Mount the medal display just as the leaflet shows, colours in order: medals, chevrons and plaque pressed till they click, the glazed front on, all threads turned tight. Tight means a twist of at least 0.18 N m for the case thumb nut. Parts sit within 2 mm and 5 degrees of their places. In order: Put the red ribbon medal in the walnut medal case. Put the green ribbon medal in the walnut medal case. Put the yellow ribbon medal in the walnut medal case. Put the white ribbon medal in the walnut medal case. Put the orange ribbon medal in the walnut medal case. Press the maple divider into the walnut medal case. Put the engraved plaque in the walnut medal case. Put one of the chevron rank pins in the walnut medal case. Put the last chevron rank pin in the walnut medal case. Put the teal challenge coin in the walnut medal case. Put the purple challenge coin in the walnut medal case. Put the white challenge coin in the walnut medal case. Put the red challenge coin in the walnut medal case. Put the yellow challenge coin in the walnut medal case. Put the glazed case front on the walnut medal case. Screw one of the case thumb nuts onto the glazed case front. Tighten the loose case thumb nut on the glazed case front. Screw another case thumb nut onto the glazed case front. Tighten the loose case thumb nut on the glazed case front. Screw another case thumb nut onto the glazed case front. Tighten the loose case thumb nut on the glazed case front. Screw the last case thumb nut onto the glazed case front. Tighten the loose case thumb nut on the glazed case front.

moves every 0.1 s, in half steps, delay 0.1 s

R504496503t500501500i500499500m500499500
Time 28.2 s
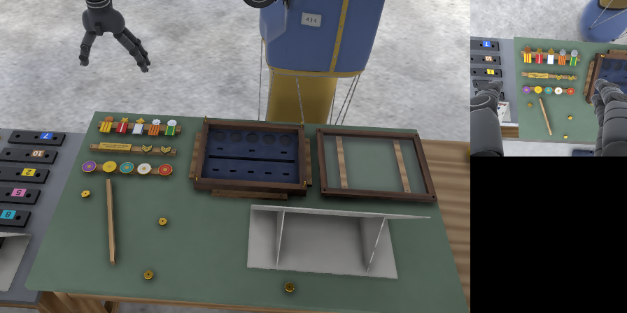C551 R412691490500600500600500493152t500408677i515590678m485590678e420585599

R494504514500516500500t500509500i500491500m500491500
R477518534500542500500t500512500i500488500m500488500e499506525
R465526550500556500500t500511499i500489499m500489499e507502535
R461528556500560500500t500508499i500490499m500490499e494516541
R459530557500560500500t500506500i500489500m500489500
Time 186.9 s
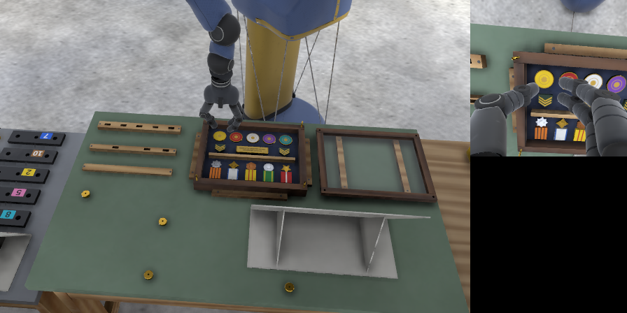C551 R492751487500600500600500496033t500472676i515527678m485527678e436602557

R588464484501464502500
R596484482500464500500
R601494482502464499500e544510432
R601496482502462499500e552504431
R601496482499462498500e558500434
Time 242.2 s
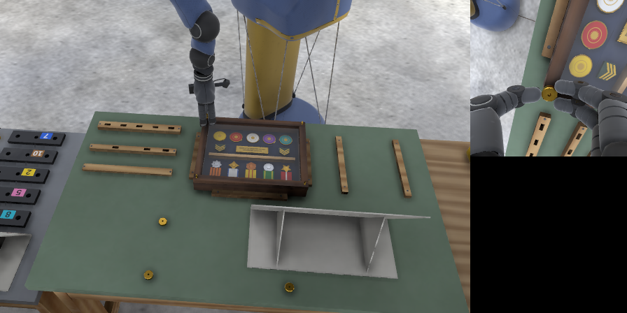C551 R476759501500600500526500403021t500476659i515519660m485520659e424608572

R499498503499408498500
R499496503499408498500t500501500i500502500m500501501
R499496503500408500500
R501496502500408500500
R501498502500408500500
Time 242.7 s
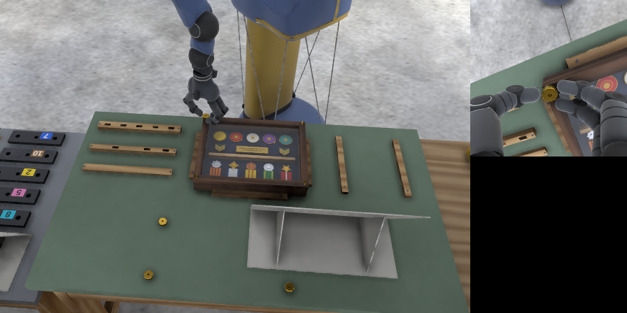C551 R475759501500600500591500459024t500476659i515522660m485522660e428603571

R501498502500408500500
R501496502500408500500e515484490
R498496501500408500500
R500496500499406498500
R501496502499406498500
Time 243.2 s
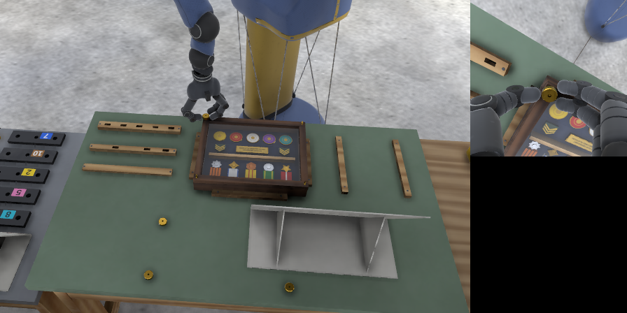C551 R475759500499600500589500545024t500476659i515522660m485522660e432599569

R501498502500408500500
R501498502500408500500
R503496501499408498500e517486489
R501496502499408498500
R501496502498408501500
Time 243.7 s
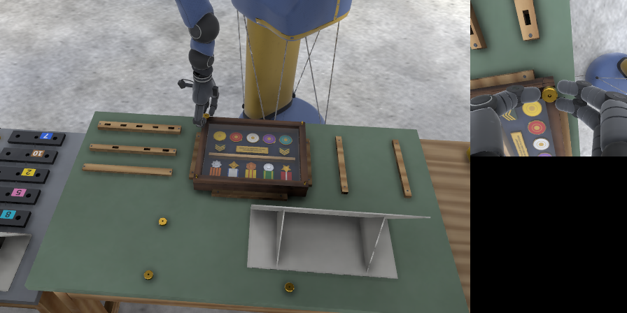C551 R475759500500600500520500598024t500476659i515522660m485522660e437594567

R502498504498408501500
R502498504499408498500
R501496502501408497500
R501496502500408500500
R502496504498408501500e521486485
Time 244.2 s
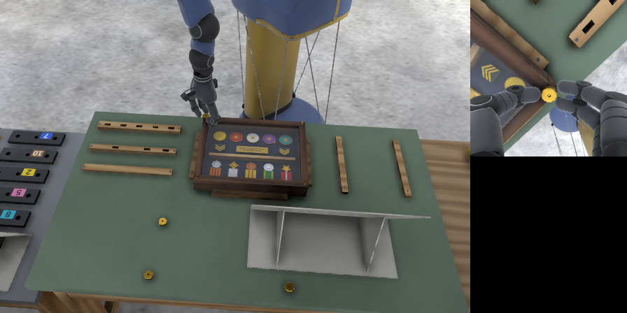C551 R475759500500600500436500577024t500476659i515522660m485522660e442590565

R502498504500408500500
R502496504499408498500
R502498504499408498500
R500496504500408500500
R500496504500408500500e523490484
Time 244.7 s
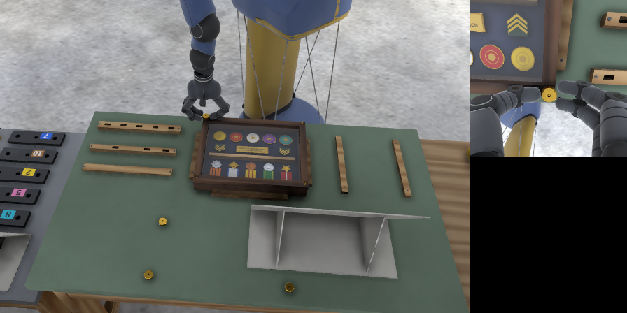C551 R476759500500600500400500499024t500476659i515522660m485522660e447586562

R502496504499408498500
R502498504500414500500
R500498504500448500500
R499496503500482500500
R499496503
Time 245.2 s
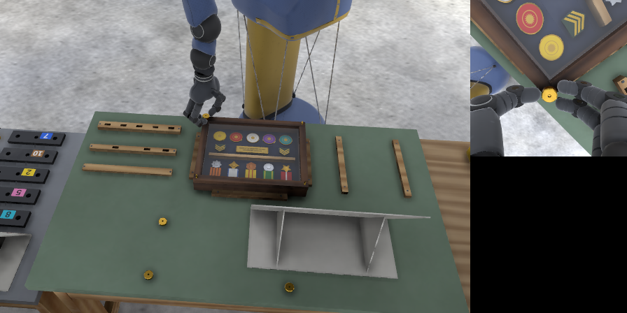C551 R476759500499600500428500430024t500476659i515522660m485522660e453582559

hold
Rt500505500i500496500m500496500
R502498504500504500500i500495500m500495500
Rt500505500i500495500m500495500
R501496502500506500500t500499500i500500499m500500499
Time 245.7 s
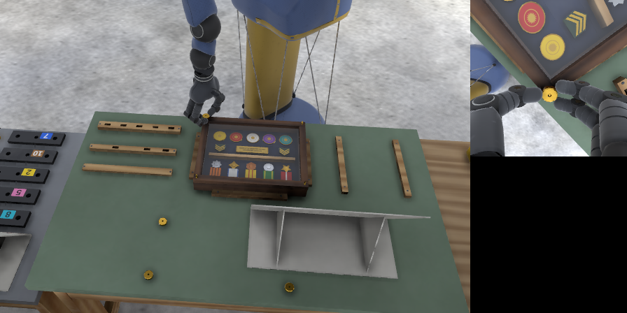C551 R476759501500600500428500430017t500479659i515519660m485519660e453582559

R500496500500514500500t500501498i500500499m500499498
R500498500500544500500t500504497i500498499m500497498
R501498502500576500500t500503498i500499499m500498499
R500496500498592501500e478518505
R500496500498594501500t500502499i500499500m500499500
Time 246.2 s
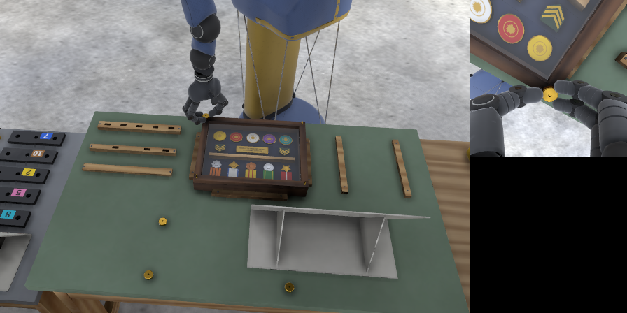C551 R476759500500600500406500466015t500480658i515517659m485517659e450584561

R500496500500594500500t500503499i500499500m500498500
R498496501500594500500t500504498i500498499m500498499
R498498501500594500500m500497498
R498498501500594500500t500506498i500497499m500496498
R498496501501594502500e482518500
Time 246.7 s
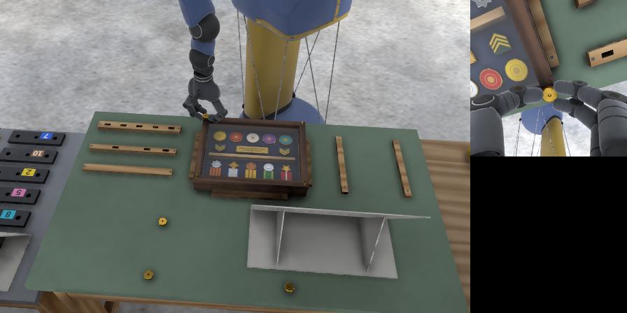C551 R476759500500600500415500553014t500480657i515516658m485517659e444588564

R499496503501594502500
R499498503501594502500t500505498m500495498
R497496504498594501500
R497496504498594501500
R498498505500594500500
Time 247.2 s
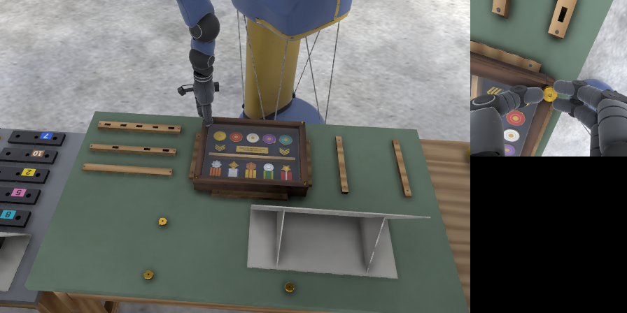C551 R475759500500600499490501599013t500481658i515516659m485517660e439592566

R498498505500594500500e485518501
R500496504500592500500
R500496504500592500500
R500498504500594500500
R500496504500594500500
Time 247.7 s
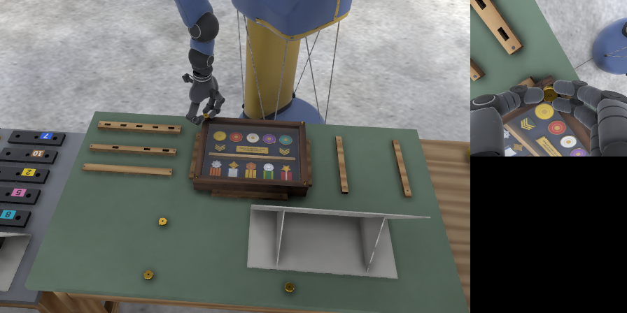C551 R475759500500600500572500570013t500481658i515516659m485517660e434597568

R501496506500594500500
R503496505500594500500
R502496504501594502500
R502496504500594500500
R504496503500594500500e487518502
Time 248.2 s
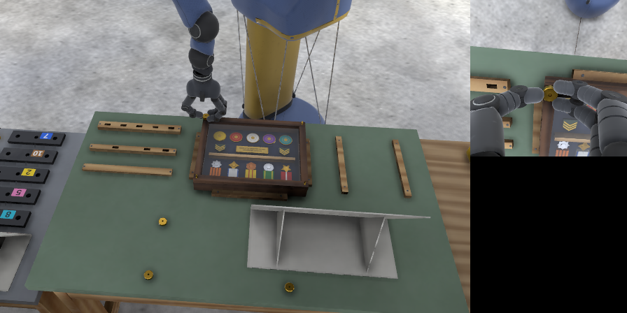C551 R475759501500600500599500487013t500481658i515516659m485517660e429602570

R504496503500594500500t500505498i500496499m500494497
R504496503500592500500
R503496501500568500500
R501496502500530500500
hold
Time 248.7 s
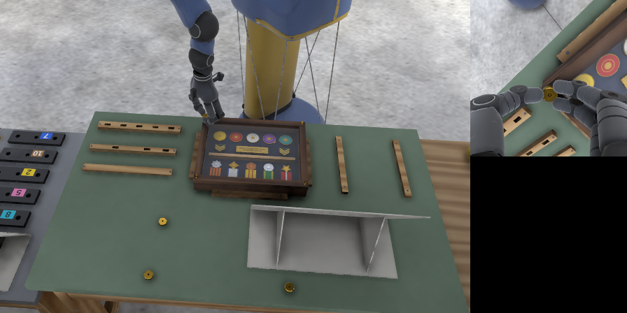C551 R475759501500600500563500422013t500481658i515516659m485517660e426606572

hold
R503498501499498503500t500504499i500498499m500496498
R503498501499490503500t500501500i500499500m500499500
R501496502500460500500t500499500i500501500m500501500
R501498502500428500500t500498499i500503500m500503500
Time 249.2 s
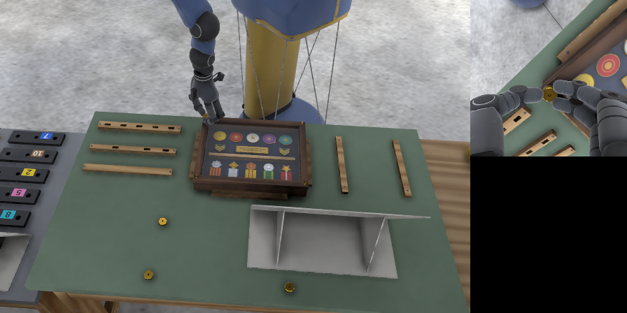C551 R475759501500600500568500427014t500480659i515516660m485517660e426606571

R501498502500416500500t500497500i500504500m500504500
R501498502500414500500t500496500i500504500m500505500
R500498500500414500500
R499498503500414500500e514486488
R501496502499414498500t500500499i500502500
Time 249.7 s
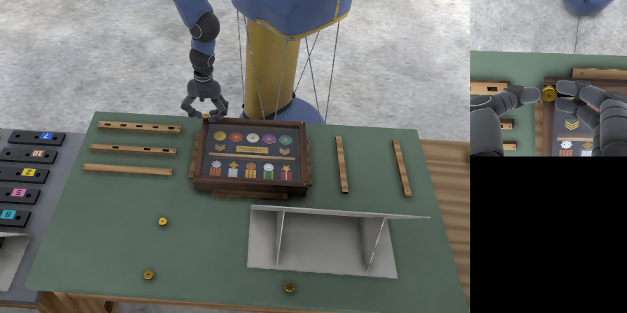C551 R475759500499600500600501499023t500476658i515521660m485522660e429602570

R501496502499422498500t500501500
R499496503500452500500
R499496503t500500501
R501496502500498500500
hold
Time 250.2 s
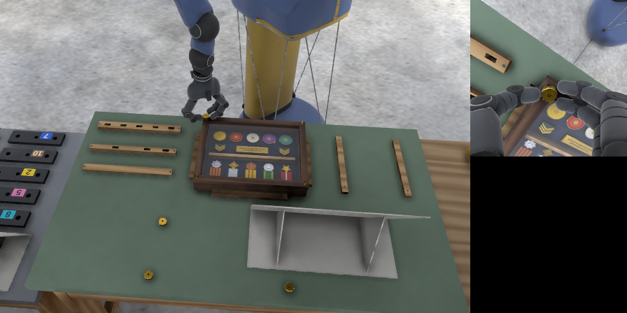C551 R475759500500600500590500544024t500476659i515522660m485523660e432599569

hold
R500498504500502500500t500505500i500496501m500496500
R500498504500504500500m500495500
R501496502498506501500t500505500i500495500m500495500
R502496504498508501500t500498500i500494500m500495500
R502496504500510500500t500498499m500500499
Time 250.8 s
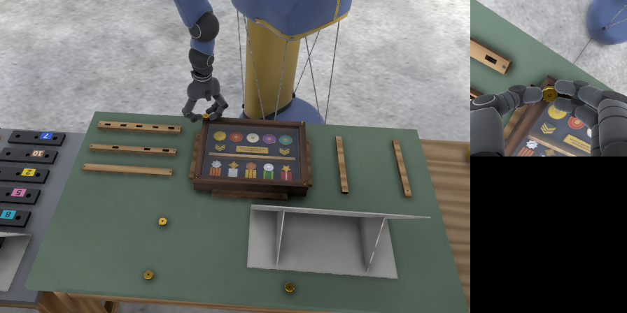C551 R475759500500600500591501541017t500479659i515518660m485519661e432599569

R502498504500516500500i500495500
R501498502500536500500t500504498i500499498m500497498
R499498503500558500500t500509496i500496497m500492497
R499498503500566500500t500510496i500495497m500491497
R501496502500566500500t500509496i500494496m500491496
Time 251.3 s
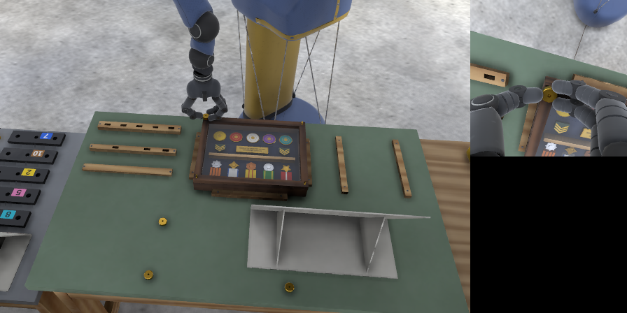C551 R475759501500600500600500507012t500481657i515514659m485517660e430601570

R503496501500568500500t500509496i500493496m500490495
R503496501498568501500t500510495i500492495m500488494
R503496501498568501500t500511494i500491494m500487493
R503496501500568500500e493510499
R503496501500568500500t500513494i500489494m500485493
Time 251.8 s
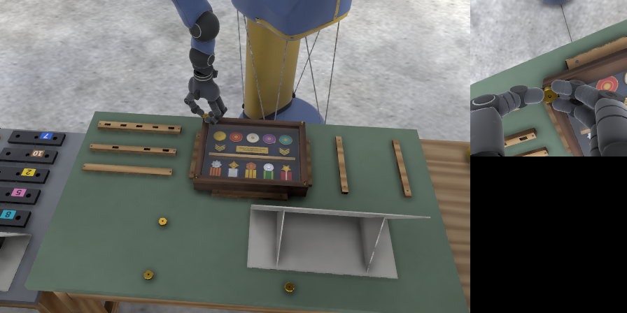C551 R475759501500600500584500445011t500482657i515513660m485517660e427604571

R502496499500568500500
R502496499500568500500
R500496500500570500500
R500496500500570500500
R499496498498566501500
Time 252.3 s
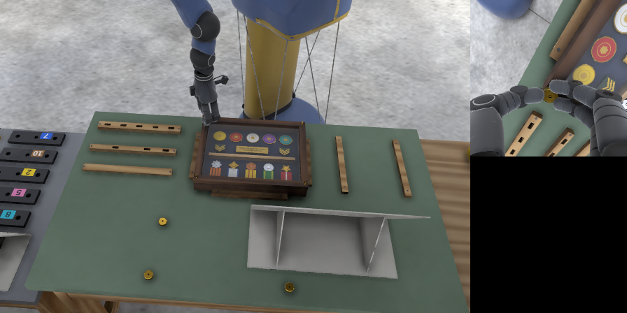C551 R476759501500600500534500406010t500482657i515510660m485518661e425607571

R497496499498540501500i500495495m500482491
R498496501499514498500
Ri500500501
hold
R497496504500506500500
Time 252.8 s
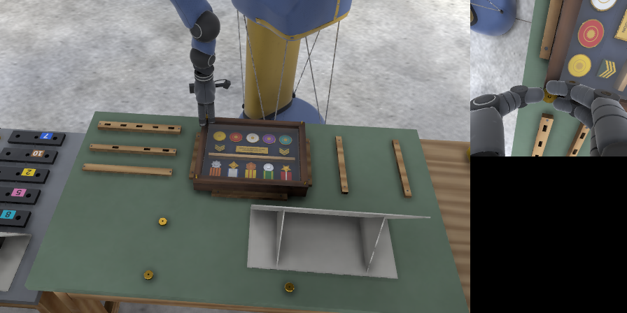C551 R476759501500600500510500401008t500482658i515506656m485518661e424609572

R499496503500528500500
R498498501500546500500i500501501m500482489
R498498501500534500500t500514493i500500502m500479489
hold
hold
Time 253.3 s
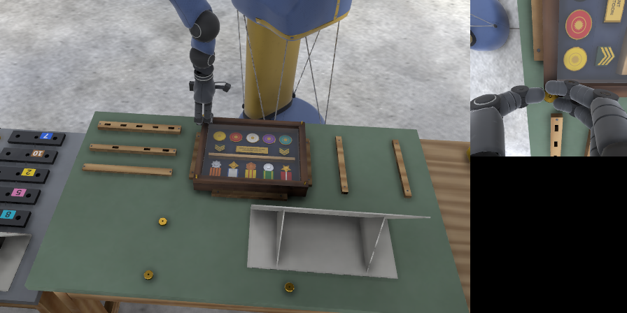C551 R476759501500600500487500401006t500483658i515504655m485518661e423610573

Ri500502503m500479487
Rt500511494i500502502m500484491
R498498501t500504498i500500501m500494497
Rt500499500i500501500m500501500
R498494501t500498500i500503500m500502500
Rt500497500i500504500m500503500
R498494501498502501500t500496500i500506501m500504500
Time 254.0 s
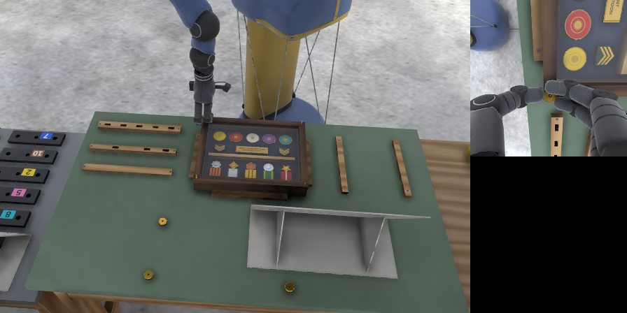C551 R476759501500600500487500401008t500481658i515504656m485520662e423610573

Rt500491500i500514502m500508498
Rt500495500i500518503m500504498
Ri500522504m500500499
R499498503i500517504
R501488502i500504502
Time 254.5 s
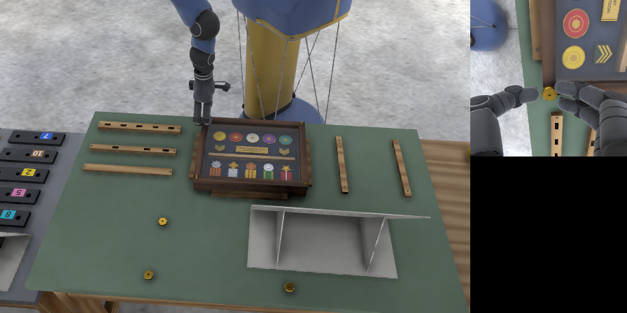C551 R476758501500600499485499401028t500474658i515522658m485526660e423609573

R501474497i500497501
R495462482i500495500
R490458463
R484466438502474499500
R480478416502440499500
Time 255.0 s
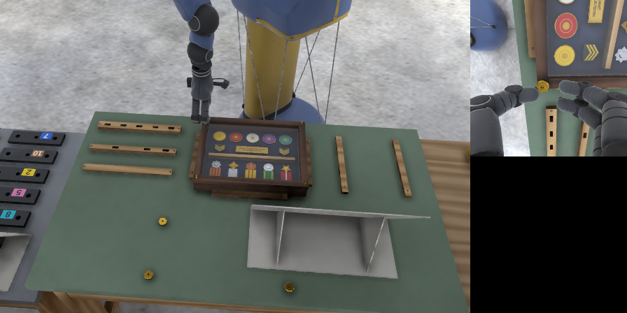C551 R475751496500600499486499401028t500474658i515525660m485524660e424607574

R476490405500424500500e526504437
R475496403498420501500e531504433
R474496405498418501500e532508432
R474496405498418501500e534510431
R475496407497420499500e537508432
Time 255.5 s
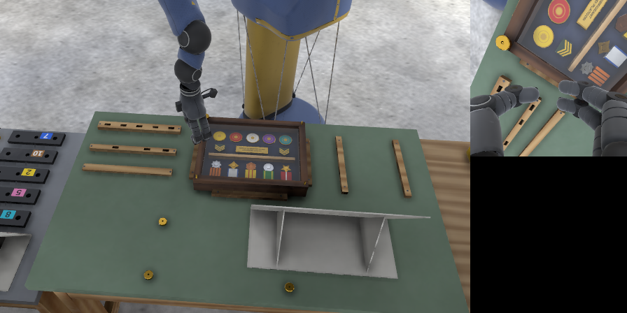C551 R468749470500600501552501415028t500474658i515524660m485524660e431607558

R476496409497422499500
R476498413496424502500
R477498420496430502500
R479496423497434499500
R480496425497434499500e539520440
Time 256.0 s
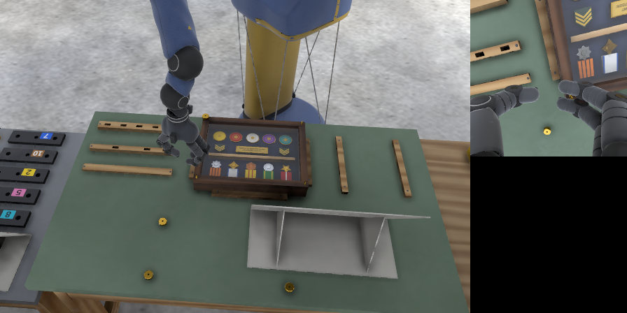C551 R461749445500600501596501471028t500474658i515524660m485524660e443608541

R479498428497436499500e543518440
R479498428497436499500
R480498430496438502500
R482498430496438502500e546532441
R482502430497438499500e527554443
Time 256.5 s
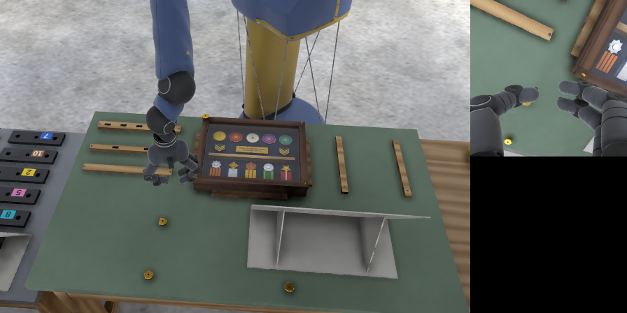C551 R455749423500600501595500533028t500474658i515524660m485524660e458609525

R480518438497440499500e515568445
R481532445497442499500e514572448
R484540452497440499500e518572448
R490548467496428502500e525556456
R496552484496426502500e526540464
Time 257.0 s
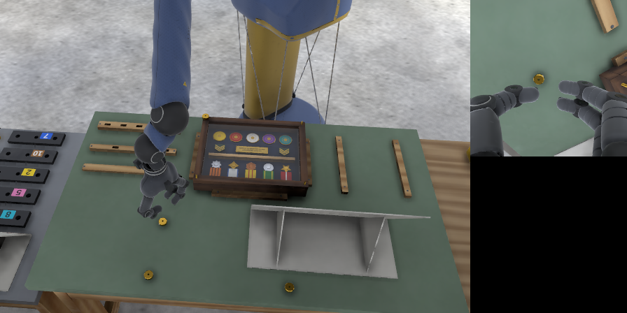C551 R450756405501600501561499580028t500474658i515524660m485524660e465624511

R500542496497456499500e517532476
R501524502497486499500e505528484
R500510504
hold
hold
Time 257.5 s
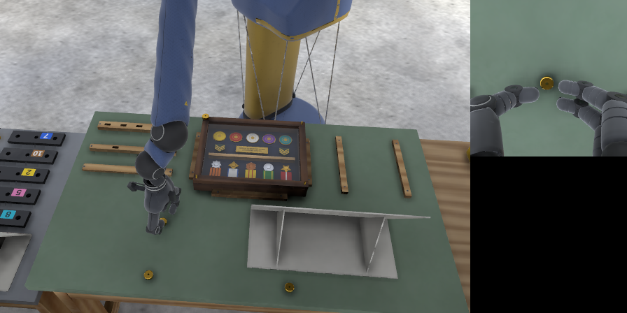C551 R449766403500600501529499596028t500474658i515524660m485524660e468629507

hold
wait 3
R503496505
hold
hold
R499496503
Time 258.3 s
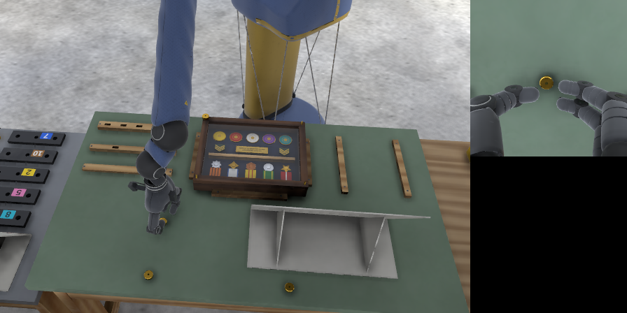C551 R450766403500600500529500596028t500474658i515524660m485524660e467629507

R494506501
R487516500
R487524502
R492524502
R497518504
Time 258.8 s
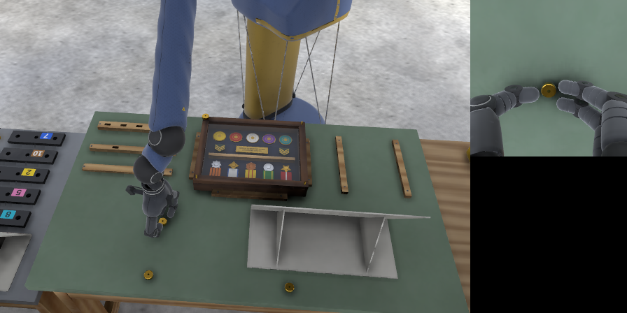C551 R447771402500600500529500596028t500474658i515524660m485524660e467632506

R502510504
R502504504
hold
Rt500501500
hold
Rt500503500i500496500m500496500
R502498504t500504500i500495500m500495500
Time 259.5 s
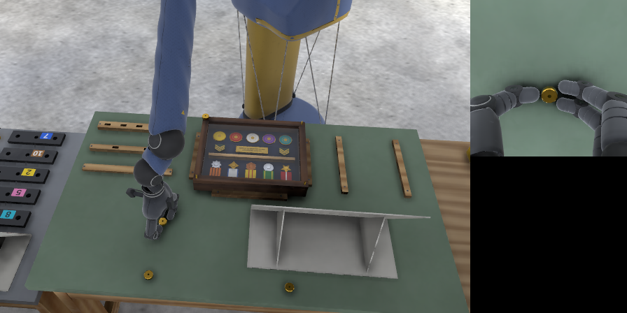C551 R447773402500600500529500596027t500474658i515524660m485524660e467634505

Rt500504500
R500496504i500496500m500495500
Rt500503501i500496501
Rm500497500
R502496504t500499500i500500499m500499500
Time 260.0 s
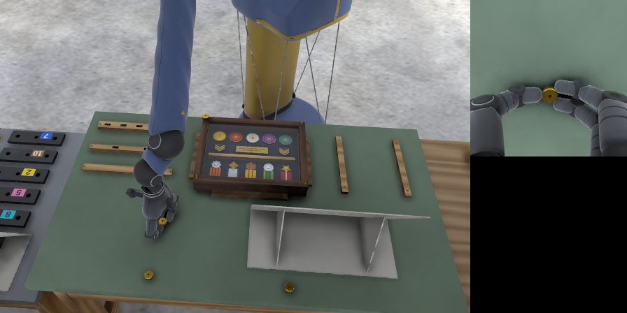C551 R447773402500600500529500596016t500479658i515518660m485518660e467634505

Rt500501498i500499498m500498498
R502496504t500504497i500497498m500496498
hold
Rt500505498i500496499m500496499
Ri500496499m500496499
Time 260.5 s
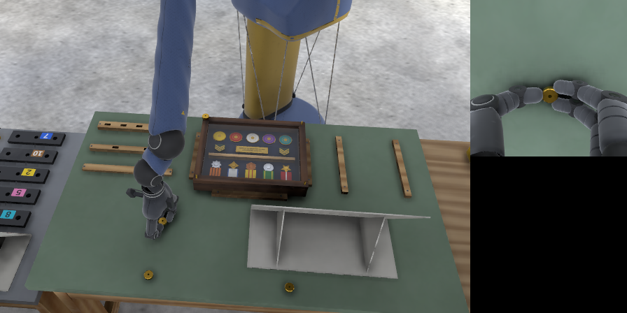C551 R447774402500600500529500596014t500480657i515517659m485516659e467634505

hold
Rt500505498i500495498m500495498
Rt500503499i500497499m500497499
hold
R500494504
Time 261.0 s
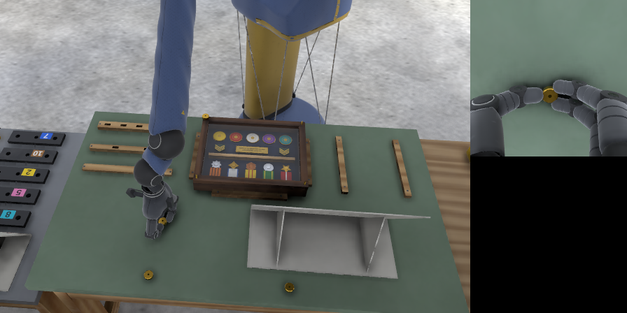C551 R447773402500600500529500596013t500480658i515516660m485516660e467634505

hold
hold
R502490504
R502480504
R502462504
R505442504500496500500
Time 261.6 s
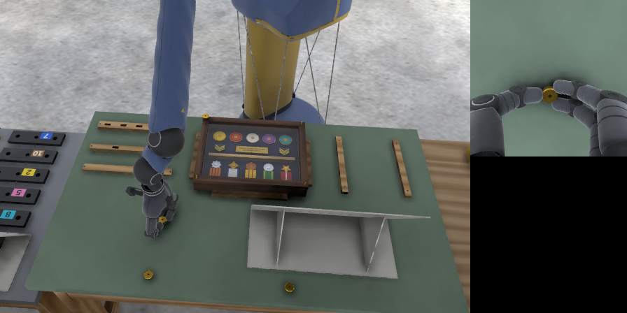C551 R447771402500600500529500596013t500480658i515516660m485516660e467633506

R516420514500474500500
R532410527500452500500
R553424547500442500500
R570450563500440500500t500504498i500496498m500496498
R580476569500438500500t500505498m500495498
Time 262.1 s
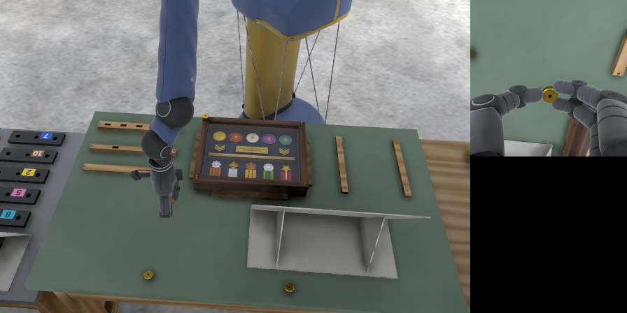C551 R456752410500600499493501600013t500480658i515516660m485516660e470614513

R583490570503438501500
R584496572503440501500i500495498m500495498
R583498574502440499500t500505498
R583496574501440497500
R583496574501440497500e516472514
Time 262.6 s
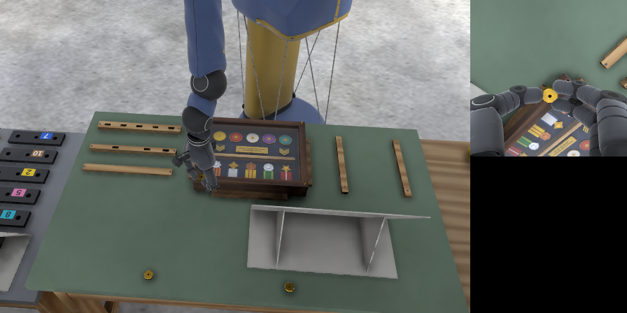C551 R479751429499600499439500579013t500480658i515516659m485515660e478596521

R583496574502440499500e485490519
R582496573502440499500e473498518
R582496573502440499500i500496498e467506515
R584496572502440499500t500505499e462514513
R585496573502440499500e479508506
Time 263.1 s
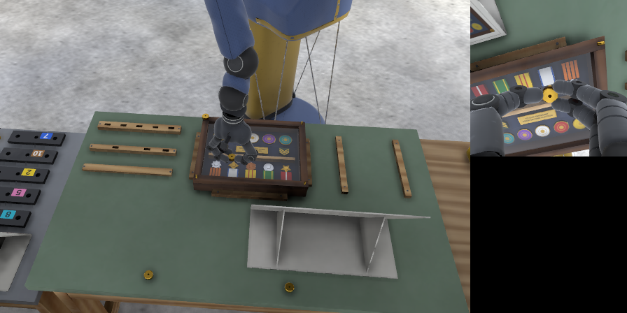C551 R501751449499600499405499532013t500480658i515516660m485515660e476589529

R585496573502440499500e486508503
R584496572502442499500e493506499
R582498573502442499500t500504498i500497499m500496498e487516496
R582496573502440499500e500508491
R582498573502440499500e502512486
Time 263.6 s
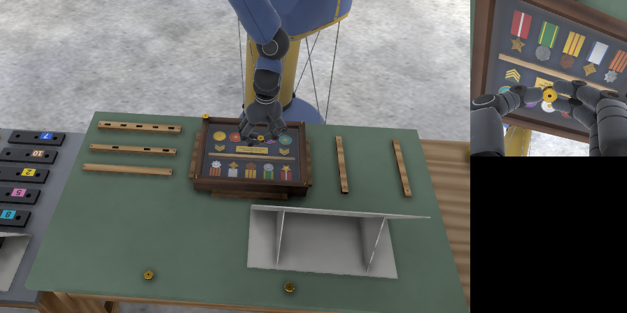C551 R525751468499600499403499475013t500480659i515516660m485515660e472590532

R583496574502440499500e500516482
R582496573501440497500m500497499
R582498573502440499500e519510477
R581500571502440499500e514522470
R565504557502442499500e520514474
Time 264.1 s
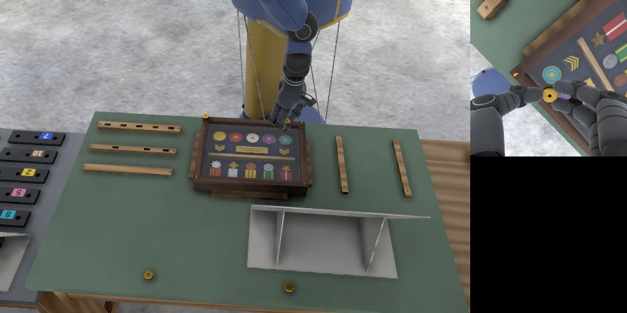C551 R548751488499600499434499425013t500480659i515516660m485516660e476590528

R546506542504446498500e528502479
R528508528503466496500i500497499
R517508516
R507506510t500503498i500498499
hold
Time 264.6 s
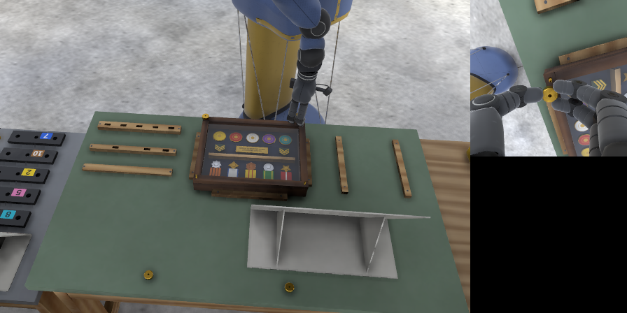C551 R557754496500600500461500408013t500480659i515516660m485516660e483591523

R499496503500500500500
R499496503i500497499
R503498501500496500500
R512502496500474500500e495524482
R519506493500454500500e491538473
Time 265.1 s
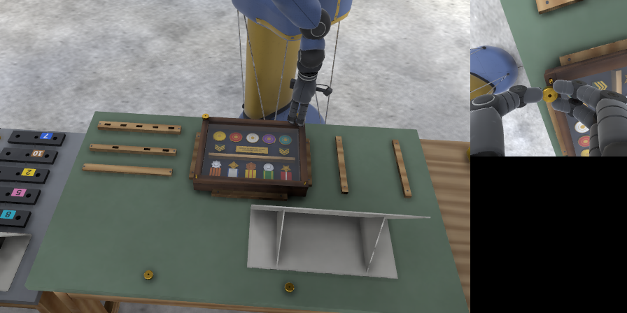C551 R558754496500600500465500406013t500480658i515516660m485516660e483591522

R512508494500468500500e495528478
R506504499t500504498i500497498e499514489
R502502504498498501500
R500502504
R499504503m500496498
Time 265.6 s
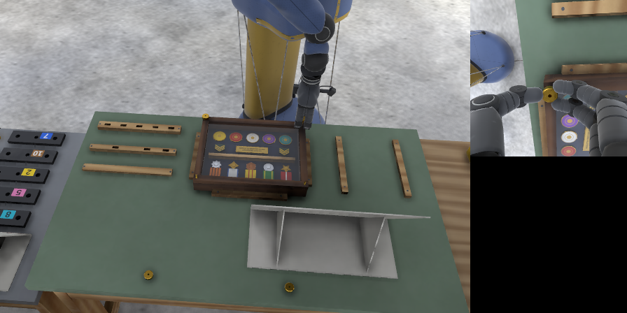C551 R560756495499600500484500401013t500480658i515516660m485516660e483596518

R501506502
R501502502
hold
hold
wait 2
R501498502
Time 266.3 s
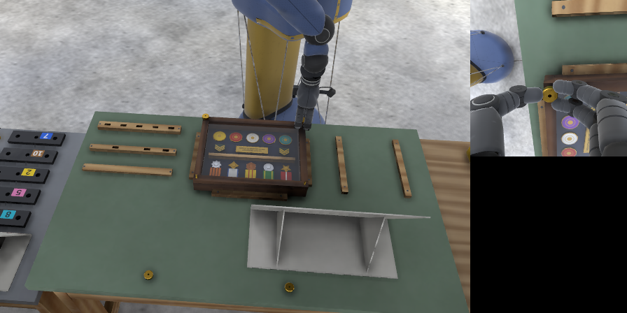C551 R560757495499600500483500401013t500480658i515516660m485516660e484597517

R499500503
hold
hold
R501496502
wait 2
R501502502500502500500
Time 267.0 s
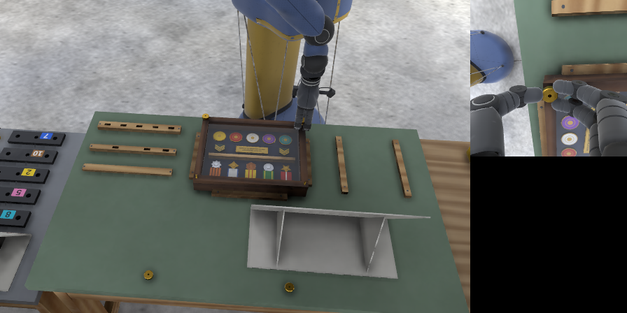C551 R560758495499600500483500401013t500480658i515516660m485516660e484597517

R499508503500504500500
R500508504500506500500
R502502504500510500500
R501498502500538500500t500505498i500497499
R501498502500574500500
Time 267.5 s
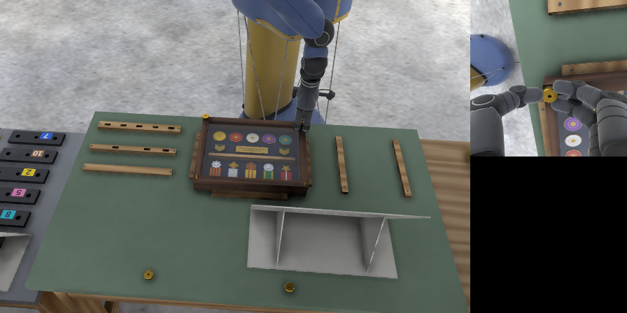C551 R560759495499600500475500403013t500480658i515515659m485515660e484598516

R501498502500590500500
R500500500500594500500
R500498500500594500500
R500498500498594501500
R500500500499596503500
